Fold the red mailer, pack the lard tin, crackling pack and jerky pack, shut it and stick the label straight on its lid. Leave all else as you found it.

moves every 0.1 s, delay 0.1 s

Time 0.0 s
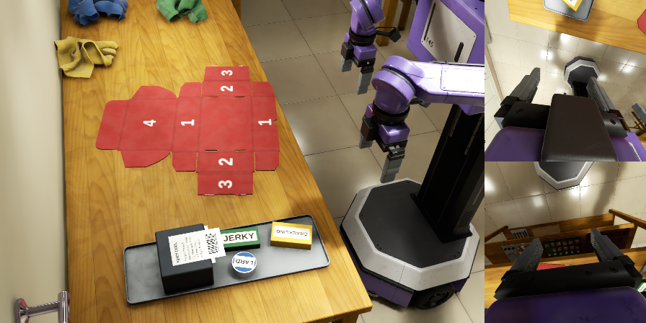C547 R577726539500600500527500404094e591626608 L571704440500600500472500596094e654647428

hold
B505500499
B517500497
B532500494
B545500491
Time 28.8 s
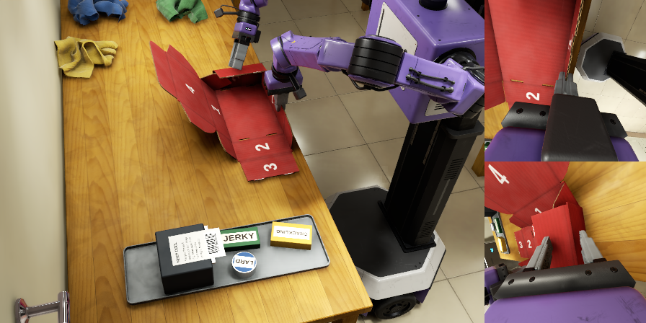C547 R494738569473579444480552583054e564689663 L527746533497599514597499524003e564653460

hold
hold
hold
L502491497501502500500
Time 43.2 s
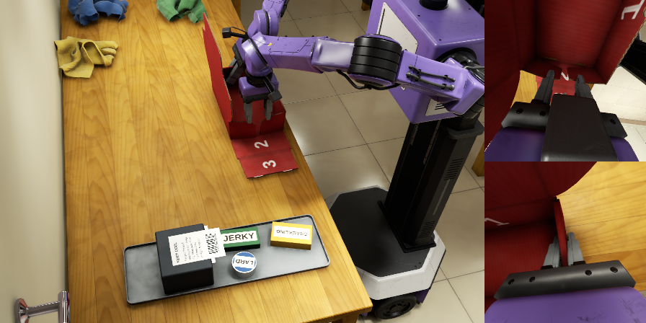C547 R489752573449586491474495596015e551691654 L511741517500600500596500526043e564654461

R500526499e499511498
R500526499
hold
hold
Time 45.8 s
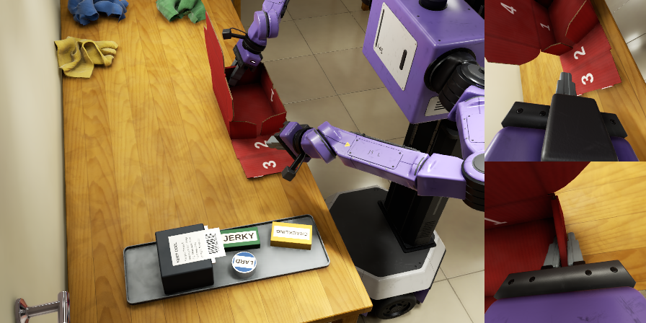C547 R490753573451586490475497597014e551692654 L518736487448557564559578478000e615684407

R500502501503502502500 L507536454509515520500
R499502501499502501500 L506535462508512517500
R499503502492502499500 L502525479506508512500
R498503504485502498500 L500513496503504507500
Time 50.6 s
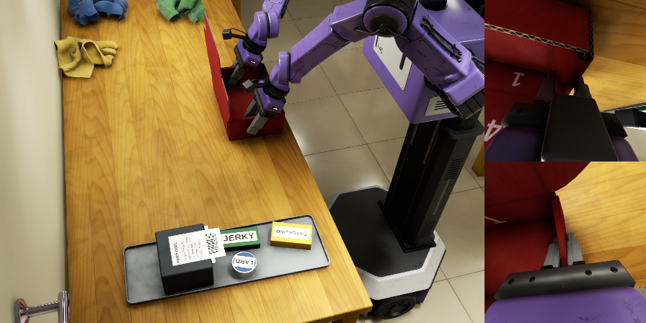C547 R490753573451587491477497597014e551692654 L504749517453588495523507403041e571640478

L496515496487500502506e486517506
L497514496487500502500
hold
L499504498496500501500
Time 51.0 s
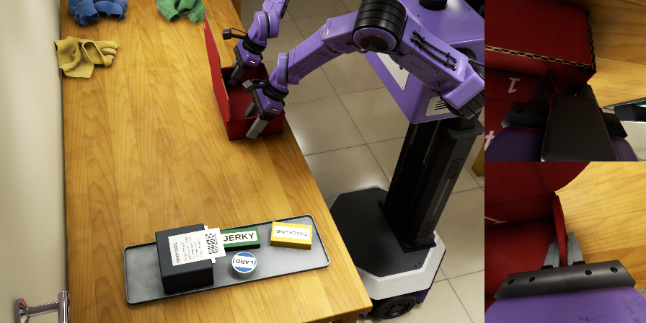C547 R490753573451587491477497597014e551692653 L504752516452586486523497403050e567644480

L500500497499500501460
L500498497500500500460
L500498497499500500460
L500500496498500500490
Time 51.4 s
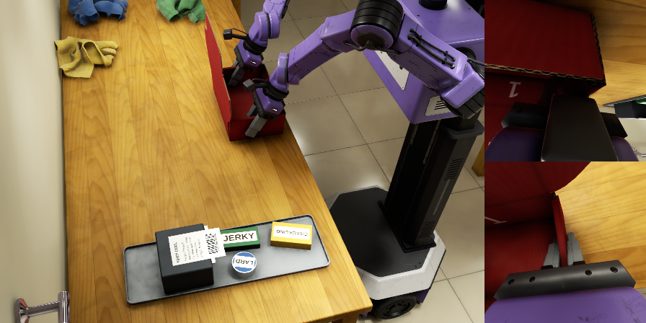C547 R491753572451586491477497597014e551692654 L504752516451586487523498403022e568644479

L500502497496500499490
L500501498496500499490
L500501498496500499491
L500501499496500500492
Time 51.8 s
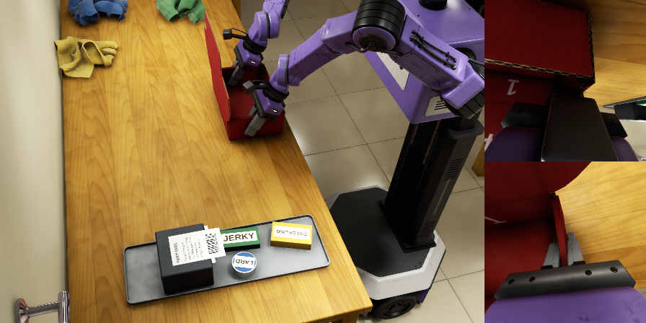C547 R490753572451587491477497597014e551692653 L503752516451586488522499403016e568644479

L500501499496500500492
L500501499496499500492
hold
L500501500496500499500
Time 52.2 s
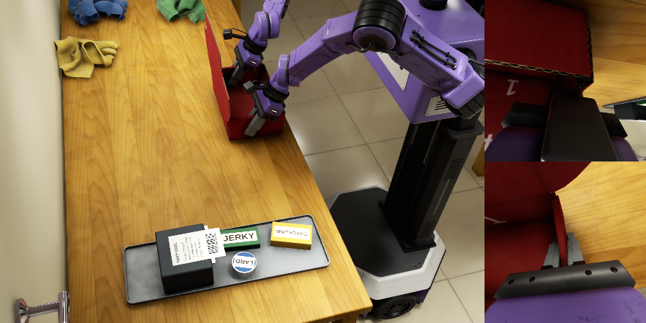C547 R490753572450586491477497597014e551692654 L504752515451586487522498403015e568644479

hold
hold
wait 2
L500504500496500500508
L500507499
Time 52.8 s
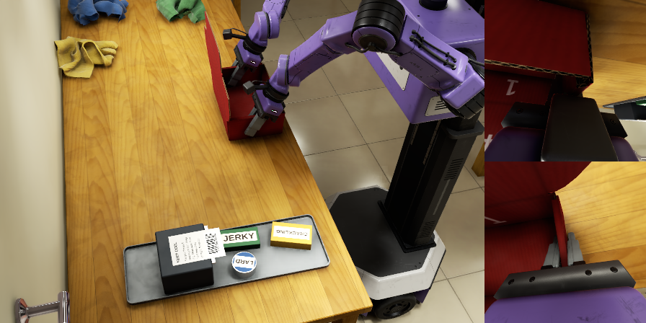C547 R490753572451587491477497597014e551692653 L504752515451586487522498403015e568644479

L500510500
L500512499498499500508
L500516499
L500518499
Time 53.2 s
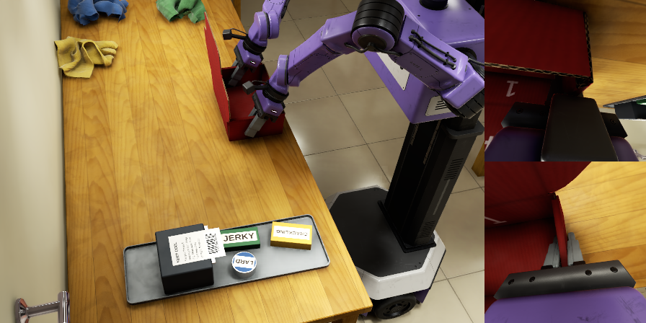C547 R491754573452587492477497597014e550692653 L504753515452587486522496402016e567644479

L500518499
L500517499
L500510499
L500504499
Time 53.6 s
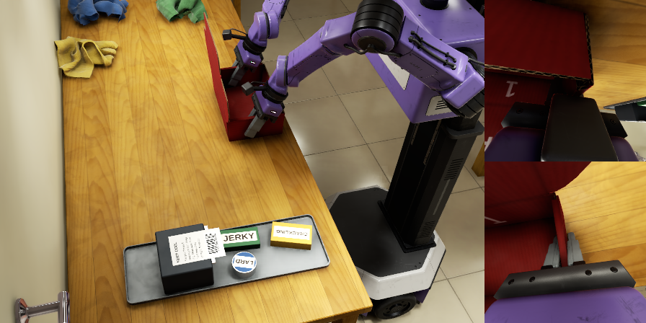C547 R491754573452587492478497597014e550692653 L504754515453587487522497402016e567645479

L500502499
hold
L500503499497499502500
hold
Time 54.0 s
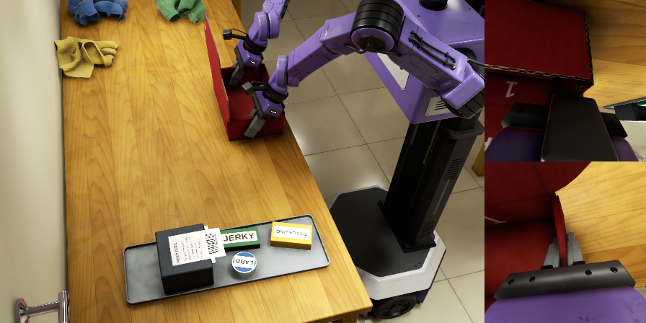C547 R491754573451587491477497597014e550692653 L504753515452587487522497402016e567644479

hold
L499503500498499501512
L499502500
hold
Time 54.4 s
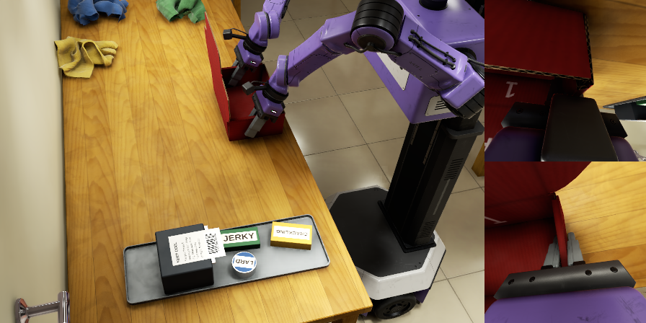C547 R491753573451586491477497597014e551692653 L504753515452587486522496403028e567644480

hold
hold
L499501500
L499499500
L498497501499499502472
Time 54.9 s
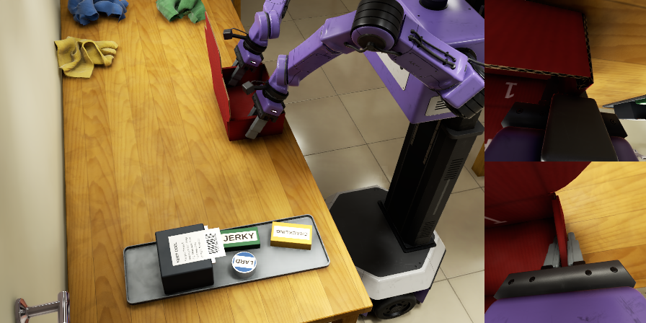C547 R491753572450586491477497597014e551692654 L504753515452587485522495403028e567644480

hold
L499498501
hold
hold
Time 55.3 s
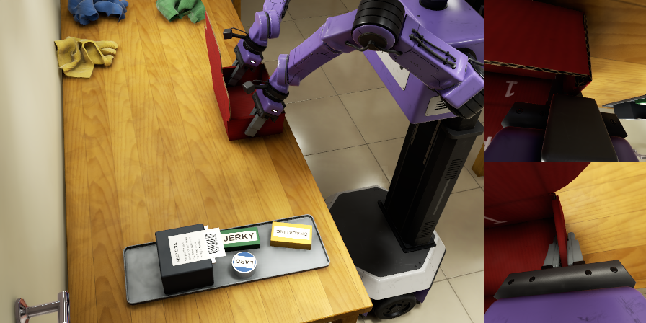C547 R490753573450586491477497597014e551692654 L504752515451586486522497403013e568643480

hold
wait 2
L499504499497500500508e498504504
L499509499e496507505
L499513499e495509507
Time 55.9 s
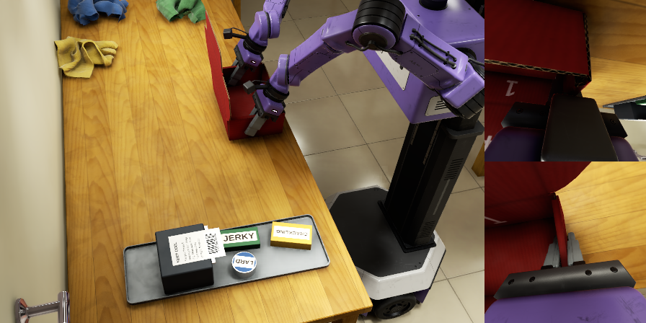C547 R490753573450586491477497597014e551692654 L504753516451586487522498402013e567644479

L500517498e494510511
L500521498e493511514
L500524498496499502500
L500524498
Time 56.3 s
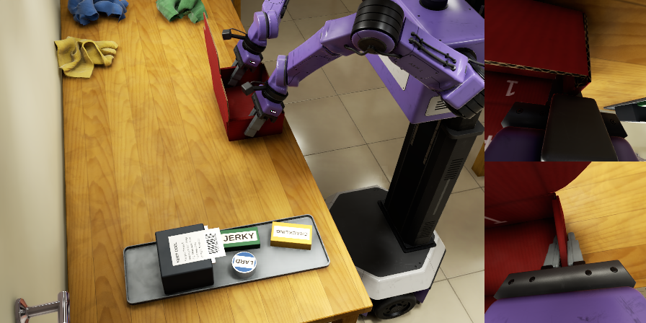C547 R491754573452587492477497597014e550692653 L504754516453587487522497402015e566645479

L500521498497499502508
L500512498
L499501498
L499498499
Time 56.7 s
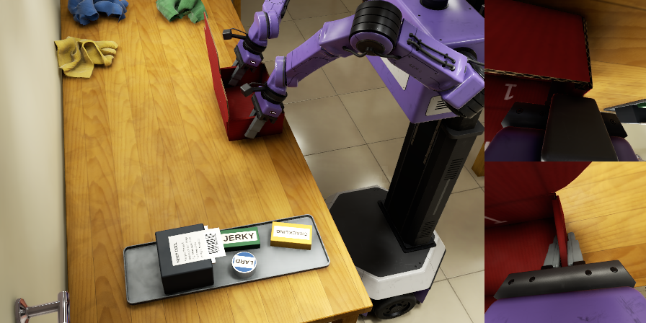C547 R491754573452587492477497597014e550692653 L504755516455588487521496402015e566646478

hold
L498499499
hold
hold
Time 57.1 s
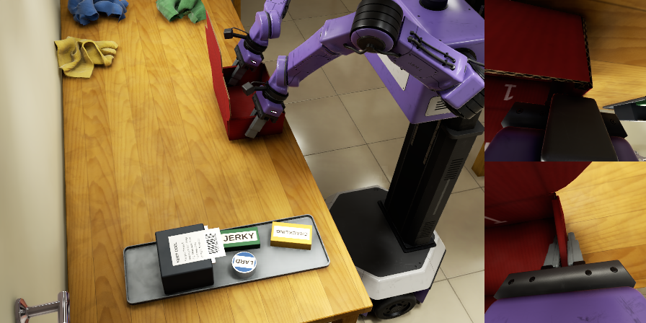C547 R491753573449586491477497597014e551692654 L504754515453587486522496403015e567645480

R498503501
L498500500498499503525
hold
hold
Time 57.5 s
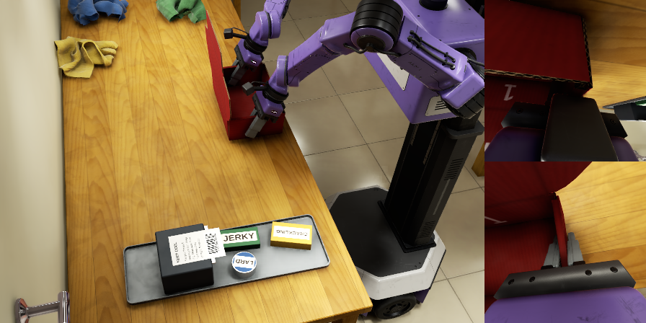C547 R491753573450586491477497597014e551692654 L504754515453587485522495403033e567645480

L499502500
L501498500500500501500
L507478499502500500500
L514455496505500498500e522474469
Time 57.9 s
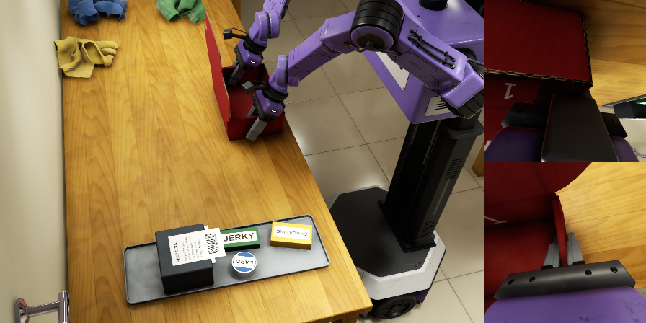C547 R490753573450586491477497597014e551692654 L504753515453587485522495403040e568644480

L519435486514500492500e532473432
R498501498 L521431476522498487528e536485405
R494502485 L516447467522490487500
R490502468 L508468462518480491500
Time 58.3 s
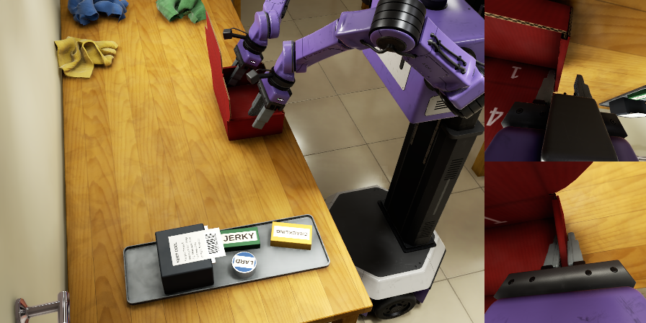C547 R490753573450586491477497597014e550692653 L510735511459591497524507403064e578637457

R486502455e464506462 L502485460512471493500
R485502449e462507456 L499493459508467495500
R485502446e463507451 L498496458507465495500
R485502444e466506449 L498497456506464496500
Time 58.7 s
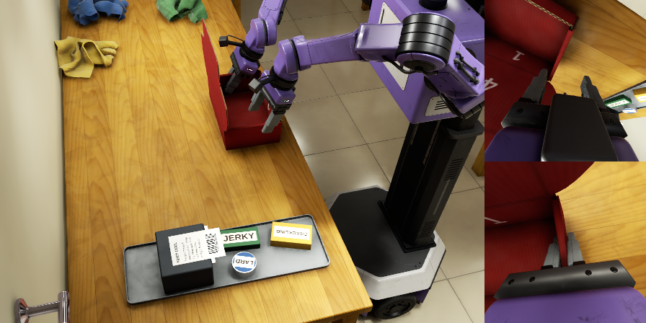C547 R487754560451587491476497597014e540694641 L511729499466594499551518416068e584635450

R485502443e469506446 L498498455506464496500
R485502446e474505449 L497499454506464496500
R489502461 L497499454506465495500
R493502477502501502510 L496500453506465495500
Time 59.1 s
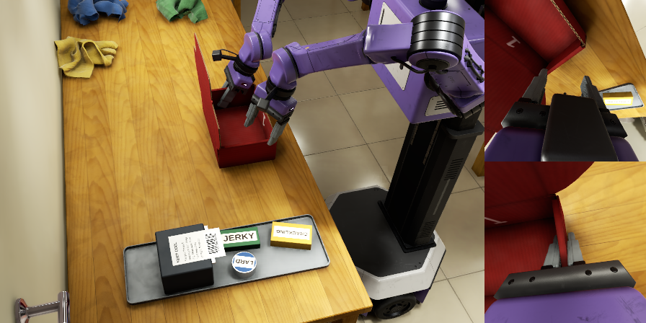C547 R483753543451587491476497597014e532695627 L511728485472596494580520443068e587634448

R496505491502502502505 L497500453506465495500
R498509497 L497500452506464496500
R499514499 L497500451505464496500
R499516499501501502500 L496501450505465496500
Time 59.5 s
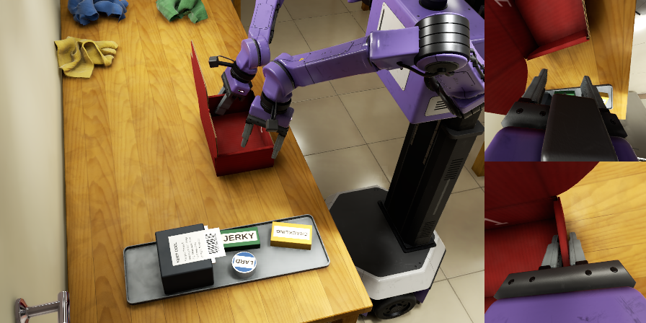C547 R482753539451587492476496597019e531695624 L510728472479597492595518474068e588634447

R499516498 L495502448505466496500
R499511499500501502521 L495503446505467496500
R501490499e500497502 L496505444505468496500e500511485
R504465500499503503500e501487505 L497507441505469496500e499513483
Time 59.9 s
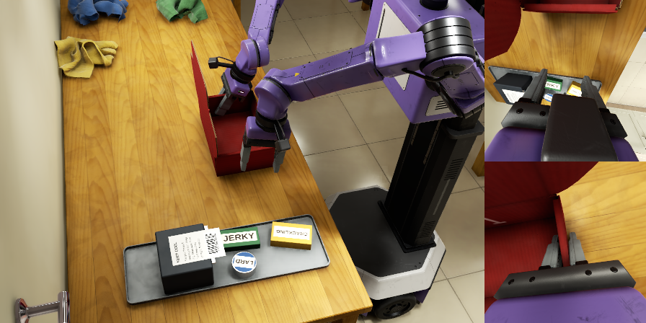C547 R482754539452588492476495597021e530695624 L510728457486599491598515511068e589635445

R506448502494512499500e501478507 L498508439505469496500
R509440504487522492500e502475509 L500509439505469497500
R510447507479534484500 L499510441505469497500
R507454510473543478500 L497513442505469497500
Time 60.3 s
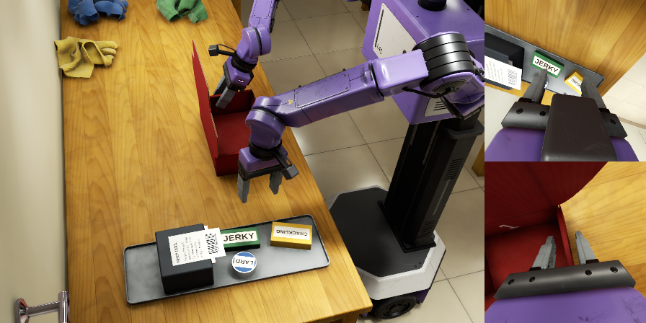C547 R484740540455589492489504599040e531688626 L509731436494600494587508548068e588641438

R504460512469549473500 L493516446505469496500
R503464514467552471500e511489522 L490518450505471497500
R503469516466553471500 L486521455504476497500
R502474518466553471500 L482525460502482498500
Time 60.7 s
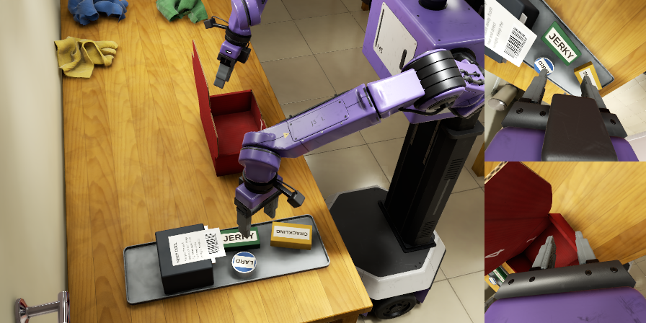C547 R485728544474594481543530585040e534684632 L507736419499600499567502574068e582649435

R500480521467553471500 L482529471501489499500
R498486521468550472500 L486530482
R497491516477537479500e518506525 L492523491
L496513496
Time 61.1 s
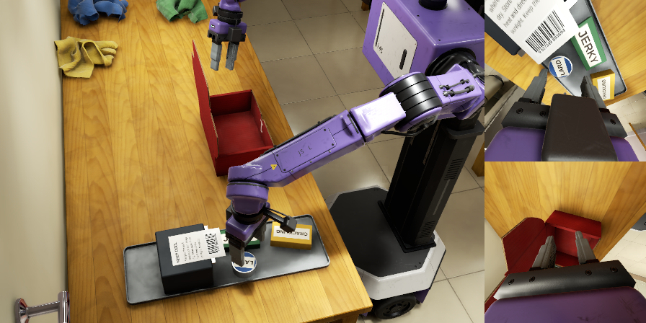C547 R485722550486590459589530535040e540684643 L502745410501600501557499582068e575660434

hold
R500499501498503498500 L499502499
hold
hold
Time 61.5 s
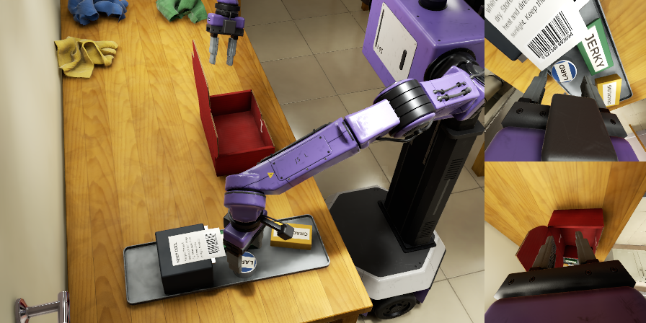C547 R485721551487588454594525522040e541685644 L501747409501600500557499582068e575661434

hold
hold
L501500500
L501499501
hold
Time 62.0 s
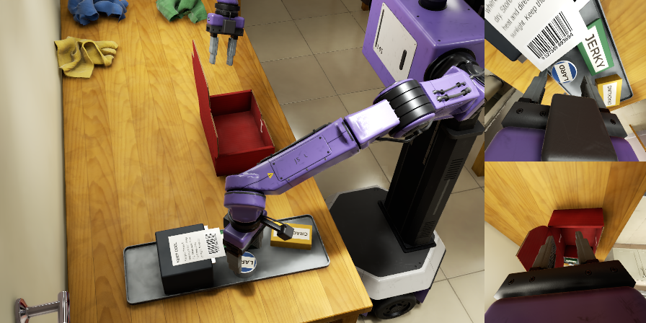C547 R485721551487588454594525522040e541685644 L501747409501600500557500582068e575661434

hold
hold
hold
L499510499500499500497
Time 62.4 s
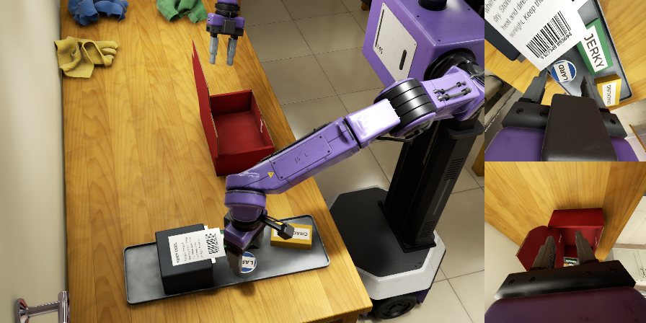C547 R485721551487588454594525522040e541685644 L502747409501600500557500582068e575661434

L498519499
L498524499
L498523499
L499516500
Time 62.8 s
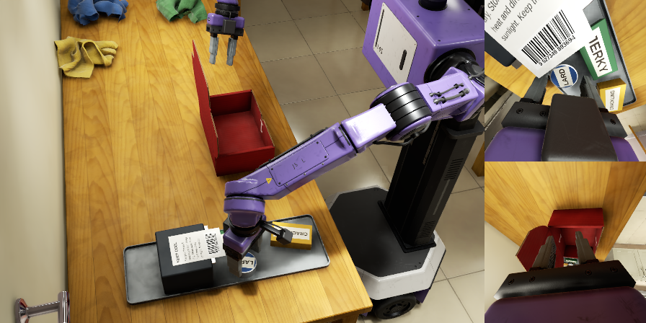C547 R485721551487588454594525522040e541685644 L501753409501600500556499583065e573664435

hold
hold
hold
hold
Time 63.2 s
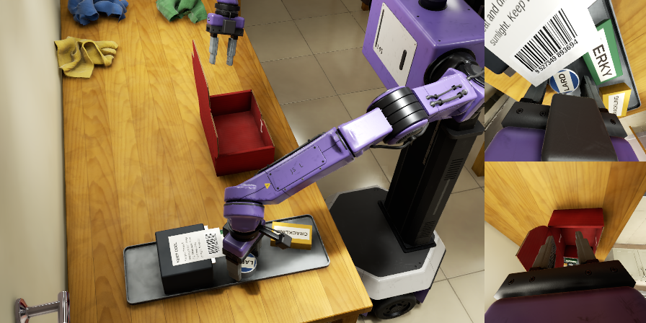C547 R485721551487588454594525522040e541685644 L501755409501600500556500583065e573665435

L500500500500500500494
hold
L500500500500500500494
hold
L500500500500500500494
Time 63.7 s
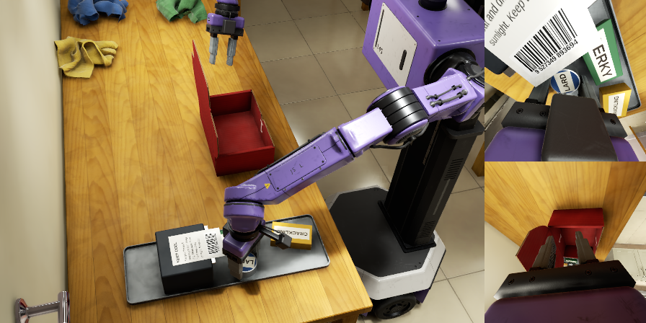C547 R485721551487588454594525522040e541685644 L501755409501600500556500583055e573665435

hold
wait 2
L500487500
L502472502
L511453512500505500500
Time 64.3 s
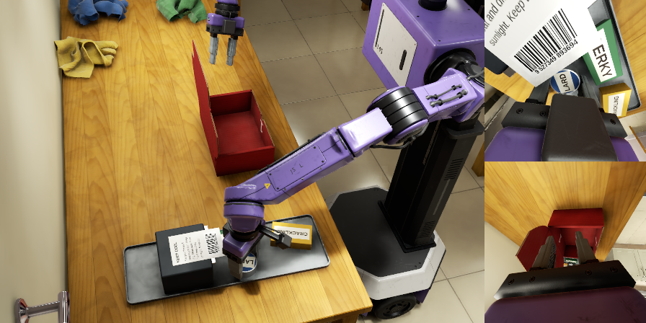C547 R485721551487588454594525522040e541685644 L501753409501600500556500583055e573664435

R501500501 L521443526500510500500
L527447543500514500500
L527458557500516500500e532452506
L523471571500517499500
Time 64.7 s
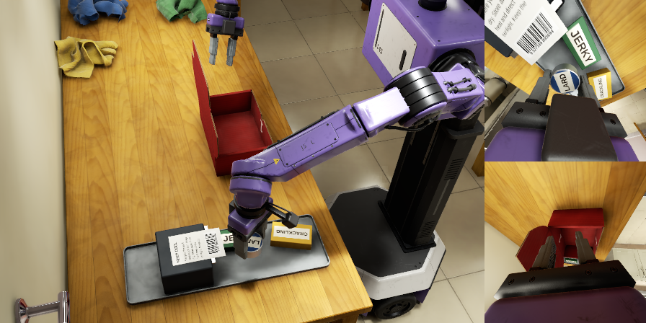C547 R485721552487588454594525522040e541685644 L506738417500600500564500577055e583648436

L517479581500517499500
L511485590501517499500
L506488596501517499500
L500492597501518499500
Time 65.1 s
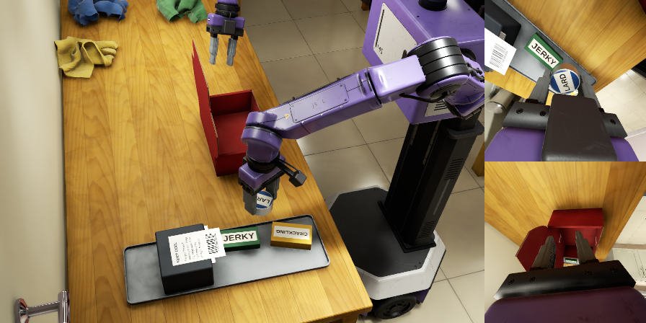C547 R485721552487588454594525522040e541685644 L511731442500600500577500564055e586638443

L494495596500519500500
L487500595501523500500e475501537
L483506594501526500500e470509537
L482517586501525500500e466518536
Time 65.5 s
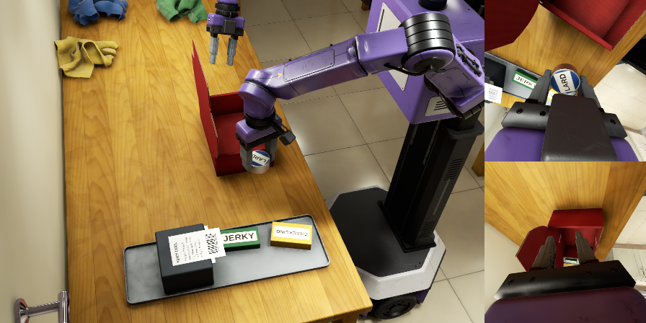C547 R485721552487588454594525522040e541685644 L509729468500600499587500549055e582636452

L482531574501521500500
L487552552501514500500
L491567532
L496563515501504501500
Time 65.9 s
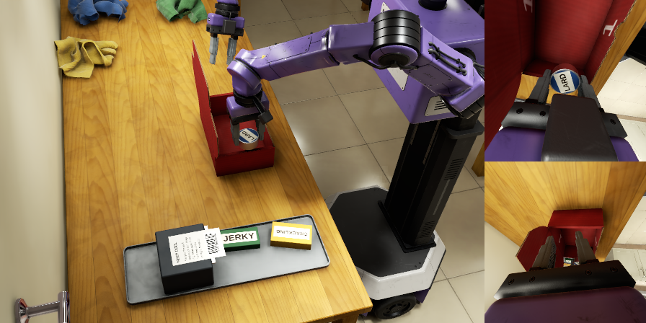C547 R485721552487588454594525522040e541685644 L503739493501600499597499526056e568645465

L498550506
L499528501
L500513501500500500512
hold
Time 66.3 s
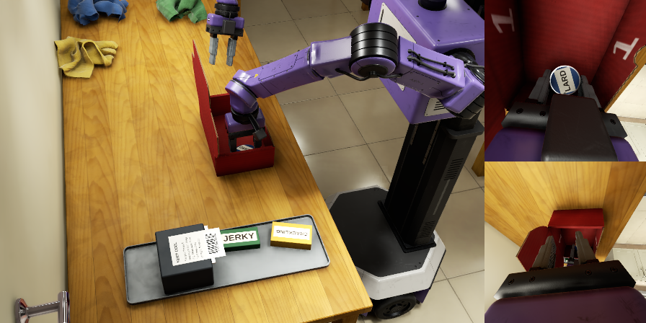C547 R485721552487588454594525522040e541685644 L502753495500600500597500524055e564651466

hold
L499502499500500500500
hold
hold
